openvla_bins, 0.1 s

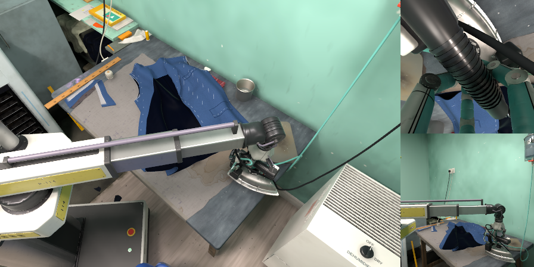R 222 110 1042, -3 49 87, -98 -19 7, 13, tips 0 -8 147, 20 12 147, -10 6 147. Camera 1840, 1 -56 -83

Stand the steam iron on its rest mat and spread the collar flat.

128 128 128 128 128 128 0 128 129 127 128 128 128 130 127 127
